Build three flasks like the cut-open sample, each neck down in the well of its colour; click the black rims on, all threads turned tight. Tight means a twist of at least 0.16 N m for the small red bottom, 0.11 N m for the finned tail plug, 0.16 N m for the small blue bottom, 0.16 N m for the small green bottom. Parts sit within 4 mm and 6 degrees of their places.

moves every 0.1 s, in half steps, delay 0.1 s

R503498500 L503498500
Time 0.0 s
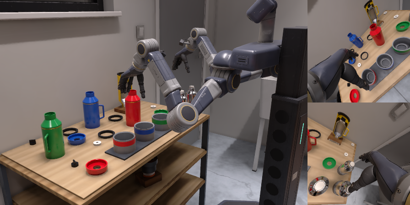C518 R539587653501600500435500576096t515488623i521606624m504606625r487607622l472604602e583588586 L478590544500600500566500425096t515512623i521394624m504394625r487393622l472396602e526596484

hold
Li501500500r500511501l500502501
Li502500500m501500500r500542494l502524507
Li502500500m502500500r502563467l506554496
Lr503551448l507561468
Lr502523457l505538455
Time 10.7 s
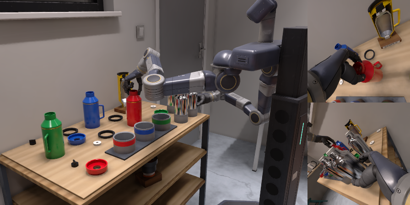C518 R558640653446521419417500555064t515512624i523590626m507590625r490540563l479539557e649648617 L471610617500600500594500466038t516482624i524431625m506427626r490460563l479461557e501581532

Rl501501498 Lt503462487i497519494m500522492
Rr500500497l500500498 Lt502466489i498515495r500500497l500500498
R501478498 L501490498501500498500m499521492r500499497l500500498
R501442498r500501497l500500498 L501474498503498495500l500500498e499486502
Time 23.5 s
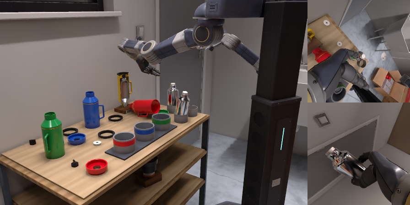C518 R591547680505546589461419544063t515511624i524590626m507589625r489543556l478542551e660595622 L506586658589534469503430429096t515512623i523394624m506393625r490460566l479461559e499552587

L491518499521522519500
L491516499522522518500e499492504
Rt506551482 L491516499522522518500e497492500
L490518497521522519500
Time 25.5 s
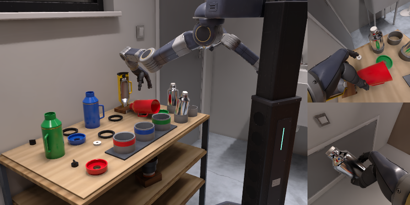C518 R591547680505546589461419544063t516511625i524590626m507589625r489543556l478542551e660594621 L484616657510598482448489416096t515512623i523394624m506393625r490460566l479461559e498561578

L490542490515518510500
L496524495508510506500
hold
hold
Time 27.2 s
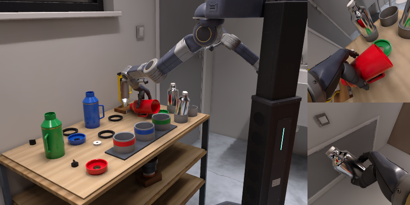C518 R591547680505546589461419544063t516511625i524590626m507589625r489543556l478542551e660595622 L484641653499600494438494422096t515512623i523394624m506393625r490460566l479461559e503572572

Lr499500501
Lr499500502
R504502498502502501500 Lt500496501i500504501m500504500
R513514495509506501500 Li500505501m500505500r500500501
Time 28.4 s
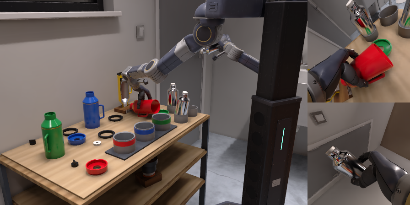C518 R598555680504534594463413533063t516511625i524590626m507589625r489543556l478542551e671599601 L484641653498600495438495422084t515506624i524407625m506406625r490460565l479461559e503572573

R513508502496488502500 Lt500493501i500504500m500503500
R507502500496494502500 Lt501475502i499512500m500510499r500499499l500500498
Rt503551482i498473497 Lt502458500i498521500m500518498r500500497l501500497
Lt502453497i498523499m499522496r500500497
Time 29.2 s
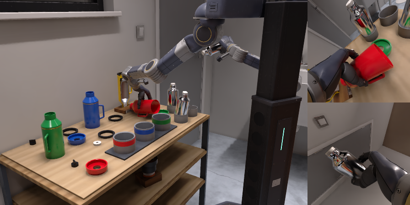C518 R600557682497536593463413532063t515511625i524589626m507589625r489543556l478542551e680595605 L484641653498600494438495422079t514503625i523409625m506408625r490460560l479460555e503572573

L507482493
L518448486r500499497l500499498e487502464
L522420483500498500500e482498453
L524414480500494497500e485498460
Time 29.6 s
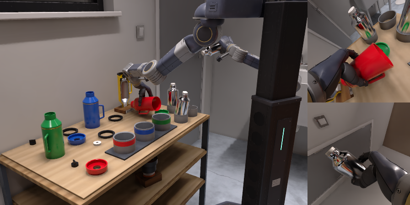C518 R600558682497536593463413533063t515511625i524589626m507589625r489543556l478542551e680595605 L486634651498600494438494421079t515503625i523409625m506408625r490459557l478460552e501573568

L527414482498484496500r500499499l500499499e489498463
L529410486496474495500e491498464
L533408489497468493500e492498470
L537406489497464493500e493496475
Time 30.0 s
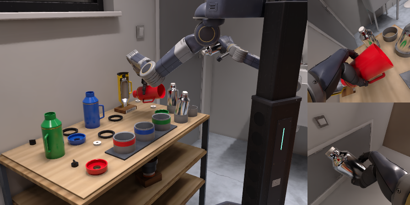C518 R600557682497536593463413532063t515511625i524589626m507589625r489543556l478542551e680595605 L492615648502600493451495413079t515503625i523409625m506408625r490458556l478459551e499573559

L543406491496462495500e493494483
L550408496498462496500e491492491
Rt506551482m498472494 L555412502501464496500e492488501
L563418508501464498500
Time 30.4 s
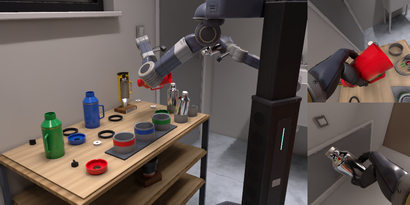C518 R600558682497536593463413532063t515511625i524589626m507589625r489543556l478542551e680595605 L501595647507600493477495403079t515503625i523409625m506408625r490458556l478459551e497572554

L571424514503464500500
L579432517504464501500
L587442523507464500500
L591452528509464501500
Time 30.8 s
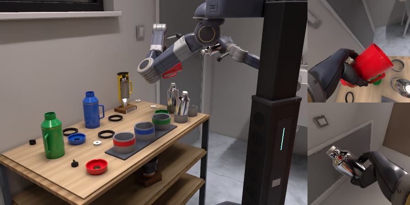C518 R600558682497536593463413532063t517511625i523590625m506589625r489543556l478542551e680595605 L515580650508600498501498400079t515503625i523409625m506408625r490458556l478459551e496569559

L594462530510464503500e509478573
L598474531510466503500e518478582
Rt503551482m500473494 L590482529512468504500e528482581
L574490523512474504500t501455496i499524499r499499499e531490566
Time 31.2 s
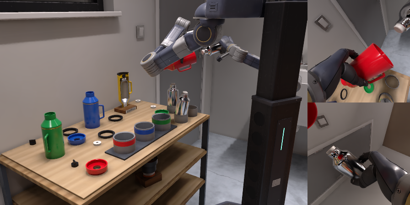C518 R600558682497536593463413533063t517511625i523590625m506589625r489543556l478542551e680595605 L538572658505599509531507405079t515503625i523409625m506408625r490458556l478459551e499564575

L548494515509482501500e523494543
L521498505504492501500
hold
hold
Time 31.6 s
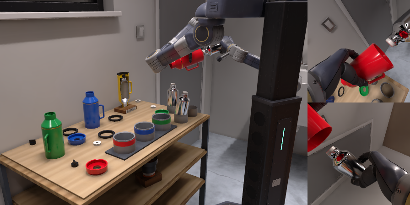C518 R600558682497536593463413533063t516511625i524590625m506589625r489543556l478542551e680595605 L547571661502599515541513410079t514503625i524409625m506408625r489457556l478459551e504563586

hold
hold
hold
B497505503
B491514508
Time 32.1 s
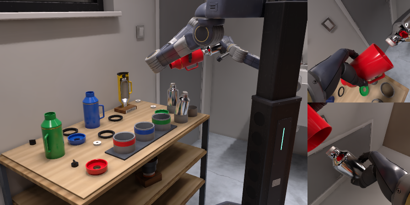C518 R600558682497536593463413532063t516511625i524590625m506589625r489543556l478542551e680595605 L546571661502599515541513410079t514503625i524409625m506408625r489457556l478459551e504563586

B485524514
Rt502551482 B479533519
B474540524
L496498492501500498500 B470546527
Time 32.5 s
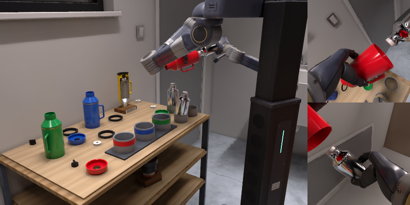C518 R592558675494536593462413532063t516511625i524589626m506589625r489543556l478542551e672595598 L539571652501599514543513411079t514503625i524409625m506408625r489457556l478459551e496563571

Lt503455496 B467551530
B465553531
B465553532
B466552531
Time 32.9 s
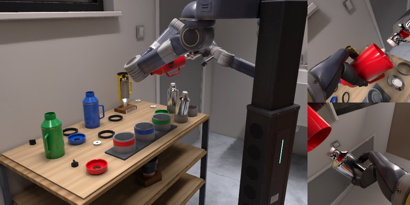C518 R564558646485536592459413527063t514511624i524589626m506589625r489543556l478542551e654595580 L513571619500599515552513416079t514503625i524409625m506408625r489457556l478459551e481563538

B468549529
L503498500 B471544527
B475538523
R508500503500498500500t506551482 B480531518
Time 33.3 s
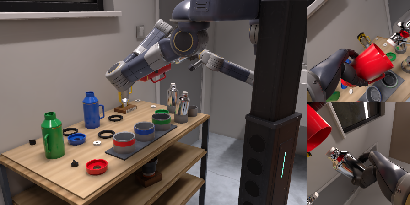C518 R541557618476536590456413523063t514511624i524589626m506589625r489543556l478542551e637595561 L493571586499599515560513421079t514503625i524409625m506408625r489457556l478459551e469563504

R507500505 B486522513
B492512508
hold
hold
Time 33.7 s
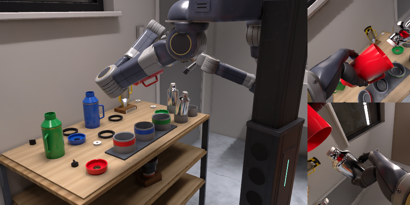C518 R532557605472536589455413521063t515511624i524589625m506589625r489543556l478542551e630595553 L485571571499599515563513423079t514503625i524409625m506408625r489457556l478459551e464563487

hold
hold
hold
Lt504455497
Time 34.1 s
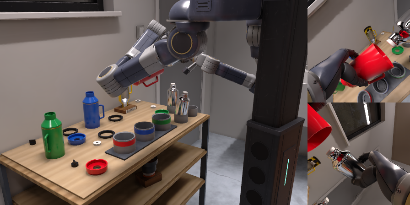C518 R532558606472536589455413521063t515511624i524589625m506589625r489543556l478542551e630595553 L486571572498599515563513423079t514503625i524409625m506408625r489457556l478459551e464563487

hold
hold
R503500500
hold
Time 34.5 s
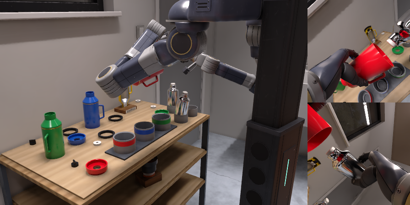C518 R532557605472536589455413521063t515511624i524589625m506589625r489543556l478542551e630595553 L486571571498599515563513424079t516503625i524409625m506409625r489457556l478459551e464563487

R500498490
R494496471503502500500
R486498458504504498500
R481502457502504497500
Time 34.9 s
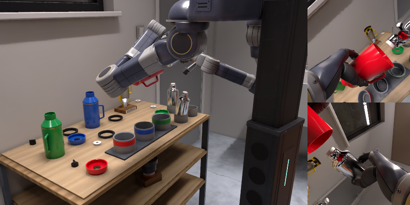C518 R531557603472536589455413521063t515511624i524589625m506589625r489543556l478542551e629595552 L486571571498599515563513423079t516503625i524409625m506409625r489457556l478459551e464563487

R473508459501502498500
R462514461
R455518463
R453518462t506551482
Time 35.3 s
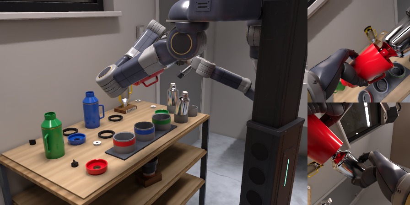C518 R524559594475535590454414520063t515511624i524589625m506589625r489543556l478542551e621599545 L486571571498599515563513423079t516503625i524409625m506409625r489457556l478459551e464563487

R455516463
R463514469 Lt501455496
R473510476e472500439
R481508482
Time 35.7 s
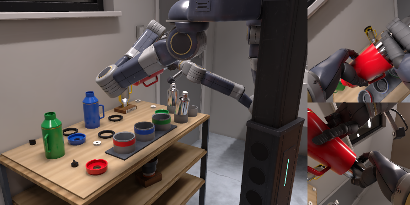C518 R514563587475535590454414521063t516511625i524589625m506589625r489543556l478542551e611602527 L486571571498599515563513423079t515503625i524409625m506409625r489457556l478459551e464563487

R486506488
R493502493
hold
hold
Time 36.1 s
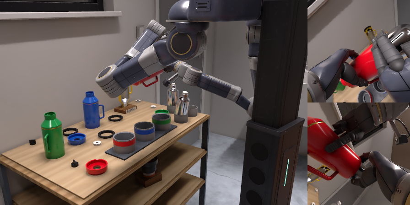C518 R510565584475535590454414521063t516511625i524589625m506589625r489543556l478542551e607602520 L486571571498599515563513423079t515503625i524409625m506409625r489457556l478459551e464563487

hold
Rt502533493i499483499m499483497
Rt500506500i500497500m500497500
Rt500499500i500501500m500501500
Rt500498500i500503500m500503500
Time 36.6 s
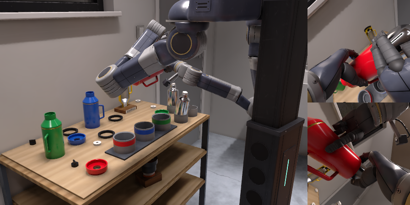C518 R510565584474535590454414520066t516509625i524590625m506589626r489543556l478542551e607602520 L486571571498599515563513423079t515503625i524409625m506409625r489457556l478459551e464563487

Rt500498499i500504500m500504500
Rt500495499i500507500m500506500r500499501l500499501
Rt500483499i500513499m500513500r500499502l500500503
Rt500476497m500513500r500498506l500499504
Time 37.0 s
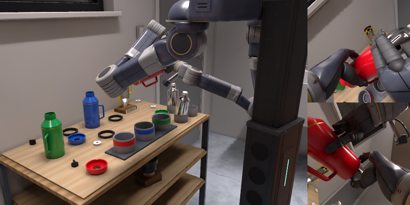C518 R510565584474535590454414520078t516503624i524596626m506595626r490542556l478541552e607602520 L486571571498599515563513424079t515503625i524409625m506409625r489457556l478459551e464563487

Rt499483498r500499504l501498506
Rt499495499i500502500r501497504
Rt499503501r501498503l501500502
Rr500499503l501500502
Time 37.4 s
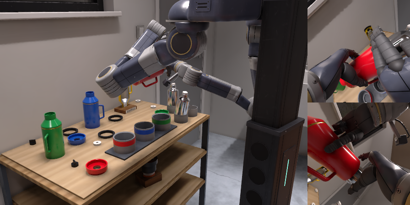C518 R510565584474535590454414520096t515484622i524606624m506606626r490540562l478539558e607602520 L486571571498599515563513423079t514503625i524409625m506409625r489457556l478459551e464563487

hold
hold
Rt500501500r500501501
Rr500501501
Rr500501501
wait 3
R537486509
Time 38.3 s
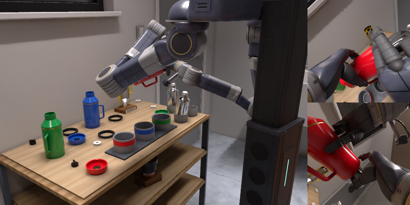C518 R510565584474535590454414520096t515488623i524604625m506606626r490540566l479540559e607602520 L486571571498599515563513423079t514503625i524409625m506409625r489457556l478459551e464563487

R571472521
R582466526502500501500e567480661
R580472525e563466618
R566480517493500500500
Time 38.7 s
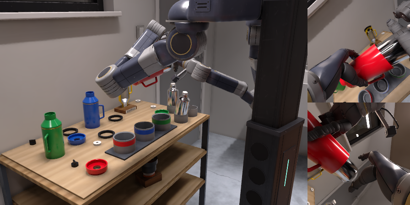C518 R522560588474534590455413519096t515488623i524604625m506606626r490540566l479540559e618600545 L485571571498599515563513423079t514503625i524409625m506409625r489457556l478459551e464563487

R546484511484498501500 L501496496502500497500
R536488515478498504500 L497496493508496489500
R531492522471498509500 L496496492516494482500
R529496528467496511500 L496496492520492475500
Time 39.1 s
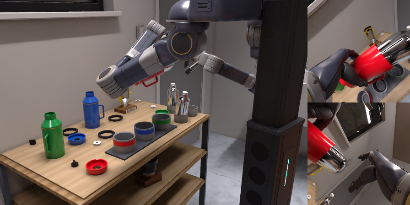C518 R533557592472543586455415528096t515488623i524604625m506606626r490540566l479540559e627595555 L486571571501599517564512424079t514503625i524409625m506409625r489457556l478459551e465564486

R528500532467496511500 L496498492522492472500
R530502534467496511500 L494500491524494470500
R528506532466496513500 L494502488525494471500e530548448
R527508534467496516500 L494502488525496471500
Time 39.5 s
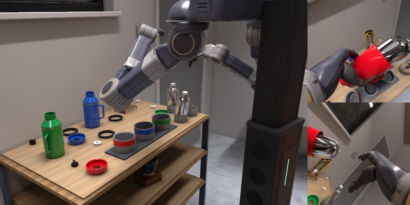C518 R539557599465560572462421548096t515488623i524604625m506606626r490540566l479540559e631595553 L485571570520592533571510430079t514503625i524409625m506409625r489457556l478459551e469574477

R526510533467496516500 L492504487524498473500t504455496
R526510533468498514500 L492504487524498473500
R527512534470498515500 L493506485524498473500
R526514533468496517500 L492508484522500472500
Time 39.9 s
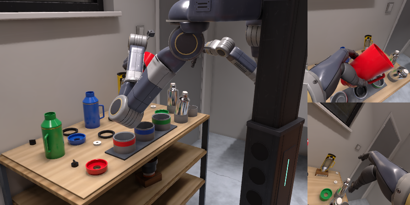C518 R544560606456572554469431566096t515488623i524604625m506606626r490540566l479540559e635593552 L484572569537578550574507433079t514503625i524409625m506409625r489457556l478459551e479586466

R527514531467496518500 L492508484522502472500
R527514531470496518500 L492510484524502473500
R527516531470496518500 L490510483524502473500e562528475
R525514530469496520500 L490510483524502473500
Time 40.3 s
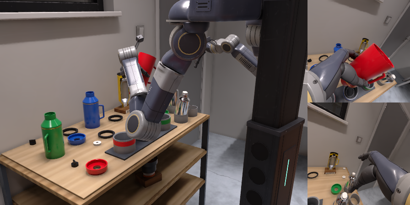C518 R550563613444575535475445580096t515488623i524604625m506606626r490540566l479540559e642590552 L482573566553559562575503434079t514503625i524409625m506409625r489457556l478459551e493595458

R524514529469496520500 L489512485524504473500
R525516527472494519500 L489512485522506472500
R526518529472494519500 L490512483522506472500
R525516527471496521500e524482500 L491512481522506472500
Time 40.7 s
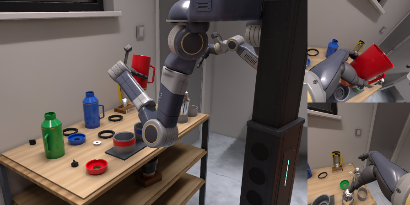C518 R554566619434573518479459589096t515488623i524604625m506606626r490540566l479540559e648587551 L480575564563537568573500432079t514503625i524409625m506409625r489457556l478459551e506599456

R524516525471496521500 L491514481521506471500
R524516525471494521500 L488514482521508471500
R523516523471494521500 L490514483521508471500
R521516522472494519500 L490514483521508471500
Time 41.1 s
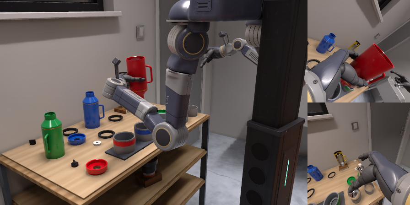C518 R560571625421562497481479596096t515488623i524604625m506606626r490540566l479540559e652583551 L478578560573507568569495428079t514503625i524409625m506409625r489457556l478459551e513601456

R521514519473494520500 L492514484521508471500
R518510516476494520500 L490512483521508471500
R513508509481494516500 L492512484518508471500
R508502503490498507500 L495506489510506483500
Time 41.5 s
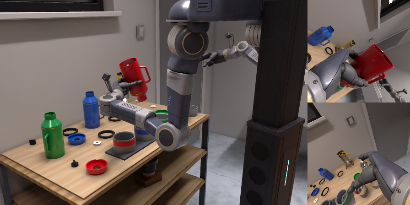C518 R564573630413547482478496597096t515488623i524604625m506606626r490540566l479540559e652583552 L475580556575480563563492423079t514503625i524409625m506409625r489457556l478459551e516601457

R501500498
R500498497500500500500
L502498497
hold
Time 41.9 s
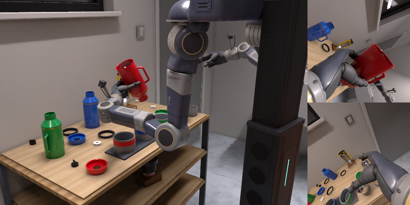C518 R565574630412543479477500597096t515488623i524604625m506606626r490540566l479540559e651584552 L475581555575471560560490421079t514503625i524409625m506409625r489457556l478459551e515601458

hold
hold
R499500494
hold
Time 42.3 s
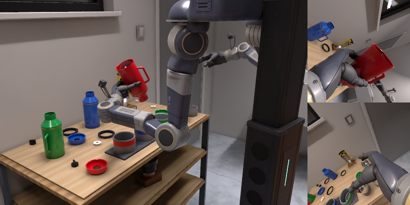C518 R565574630412543479477500597096t515488623i524604625m506606626r490540566l479540559e651584552 L475581555575471560560490421079t514503625i524409625m506409625r489457556l478459551e515601458

R500498497
R500498497
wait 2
L496506492509504487500
L493512485517508473500
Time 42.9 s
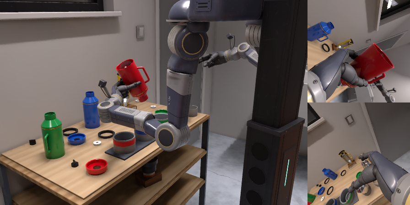C518 R564574630412543479477500597096t515488623i524604625m506606626r490540566l479540559e651584552 L475581555575471560560490421079t514503625i524409625m506409625r489457556l478459551e515601458

L492514484518508468500
L492514484518508468500
L493516483516508470500
L494516484515510469500
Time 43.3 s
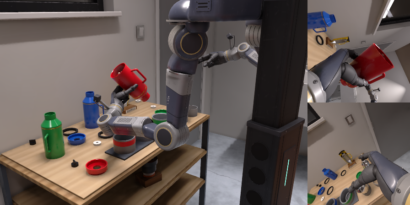C518 R564574630412543479477500597096t515488623i524604625m506606626r490540566l479540559e651584552 L472584552568445549552488415079t514503625i524409625m506409625r489457556l478459551e514601458

L493514485516510467500
L495514487516508467500
L496514485515508469500
L498514486513508468500e496500499
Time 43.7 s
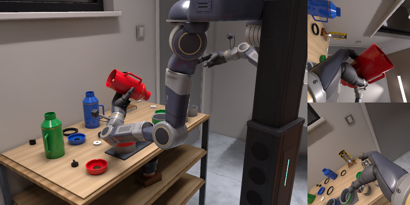C518 R564574630412543479477500597096t515488623i524604625m506606626r490540566l479540559e651584552 L470587548554425537542486410079t514503625i524409625m506409625r489457556l478459551e513601459

L498512486512508469500
L496512488511506474500
L496510488505506486500
L495506489498504503500
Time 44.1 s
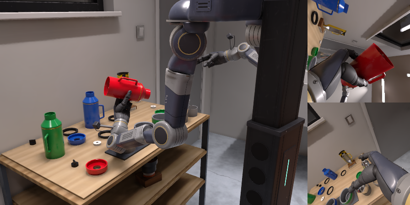C518 R564574630412543479477500597096t515488623i524604625m506606626r490540566l479540559e651584552 L469590546539413528535486407079t515503625i524409625m506409625r489457556l478459551e513601460

L492506487494504518500
L489508485492506529500
L489508485490506535500
L490508486489504536500
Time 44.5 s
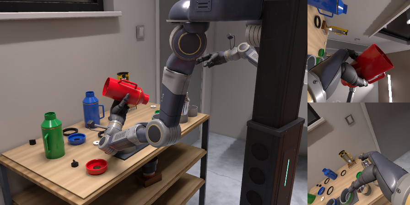C518 R564574630412543479477500597096t515488623i524604625m506606626r490540566l479540559e651584552 L467593543553421530533486407079t515503625i524409625m506409625r489457556l478459551e507600460

L490510486490504535500
L490510486490504535500
L494510488490502535500
L494510488490500535500
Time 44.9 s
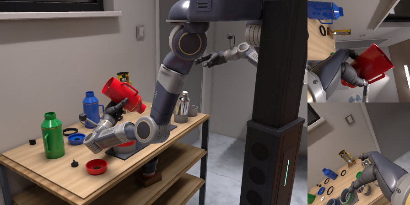C518 R564574630412543479477500597096t515488623i524604625m506606626r490540566l479540559e651584552 L466596540573441534534488407079t515503625i524409625m506409625r489457556l478459551e499597458

L494510488490500535500e473486486
L495510489489500536500
L496512492490498535500
L496512492490496535500
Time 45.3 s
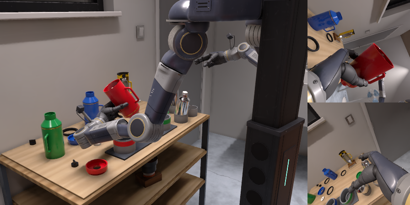C518 R564574630412543479477500597096t515488623i524604625m506606626r490540566l479540559e651584552 L465600539586466538537490408079t515503625i524409625m506409625r489457556l478459551e493594456

L499514492488496534500
L499514494488496534500
L501514496490494535500
L499514494490492532500
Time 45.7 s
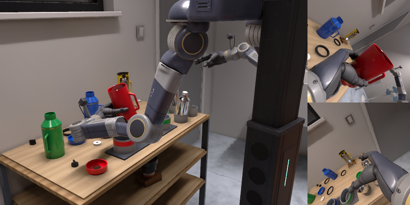C518 R564574630412543479477500597096t515488623i524604625m506606626r490540566l479540559e651584552 L464605538590493543542493410079t515503625i524409625m506409625r489457556l478459551e493594453

L501512496490492527500
L502510497493494524500e512502486
L502506497495496514500e505500489
hold
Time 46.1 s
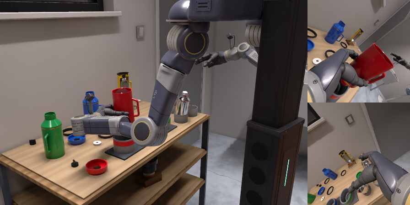C518 R564574630412543479477500597096t515488623i524604625m506606626r490540566l479540559e651584552 L464609537587514547548496412079t514503625i524409625m506409625r489457556l478459551e496595450

hold
L498514496498500503500
L495530494497500508500
L496540495497500508500
